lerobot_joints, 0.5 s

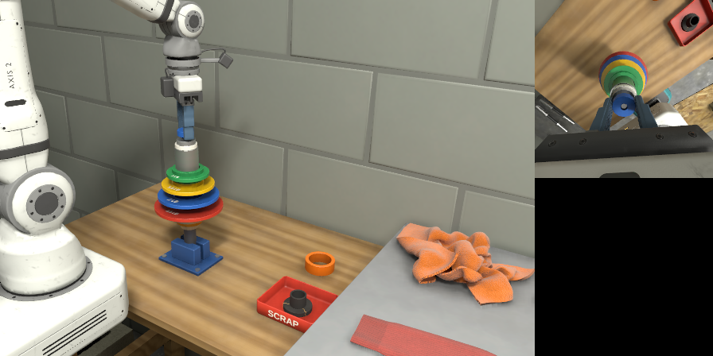R joints 10 -7 125 0 63 -156, 386 -59 312, 0 0 -100, -57 -82 0, 35. Torso joints 402. Camera -396 -773 643, 77 50 -38, 55 -83 2
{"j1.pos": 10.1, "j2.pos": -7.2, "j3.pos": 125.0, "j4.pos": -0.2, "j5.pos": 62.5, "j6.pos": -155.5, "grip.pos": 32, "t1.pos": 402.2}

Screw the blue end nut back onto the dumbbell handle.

{"j1.pos": 10.3, "j2.pos": -7.2, "j3.pos": 125.0, "j4.pos": 0.0, "j5.pos": 62.4, "j6.pos": -108.7, "grip.pos": 0, "t1.pos": 402.2}
